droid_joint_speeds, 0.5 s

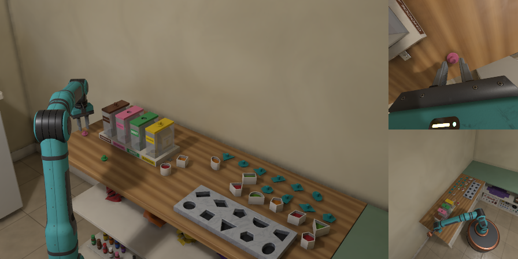R joints -64 12 92 0 76 -31, 368 641 48, 0 0 -100, -100 -9 0, 28. Base. Camera -104 -1220 1103, 45 74 -50, 86 -51 2

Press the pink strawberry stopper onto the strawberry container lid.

[0.00, 0.01, 0.03, 0.00, -0.03, 0.00, 0.75, 0.000, 0.000, 0.000]
